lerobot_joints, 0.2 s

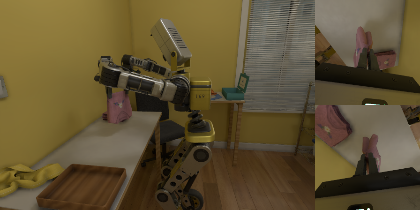R joints 108 26 -83 105 100 -99 19, 403 -58 1058, 16 -1 -99, -87 47 -15, 8. L joints 110 26 -90 89 106 -89 -54, 468 56 1058, 9 -13 -99, 87 -47 15, 6. Torso joints 368. Base. Camera -11 1026 1302, 18 -94 -29, -98 -18 -4
{"right_j1.pos": 107.8, "right_j2.pos": 25.7, "right_j3.pos": -82.8, "right_j4.pos": 105.3, "right_j5.pos": 100.2, "right_j6.pos": -99.1, "right_j7.pos": 18.8, "right_grip.pos": 7, "left_j1.pos": 109.6, "left_j2.pos": 25.6, "left_j3.pos": -89.9, "left_j4.pos": 89.3, "left_j5.pos": 106.1, "left_j6.pos": -89.4, "left_j7.pos": -53.6, "left_grip.pos": 5, "t1.pos": 368.1, "forward.pos": 0.0, "left.pos": 0.0, "turn_left.pos": 0.0}

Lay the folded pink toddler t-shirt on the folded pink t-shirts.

{"right_j1.pos": 107.0, "right_j2.pos": 28.5, "right_j3.pos": -81.9, "right_j4.pos": 106.1, "right_j5.pos": 99.5, "right_j6.pos": -99.1, "right_j7.pos": 10.9, "right_grip.pos": 8, "left_j1.pos": 110.5, "left_j2.pos": 25.2, "left_j3.pos": -90.2, "left_j4.pos": 91.6, "left_j5.pos": 105.5, "left_j6.pos": -88.7, "left_j7.pos": -45.1, "left_grip.pos": 4, "t1.pos": 368.1, "forward.pos": 0.0, "left.pos": 0.0, "turn_left.pos": 0.0}
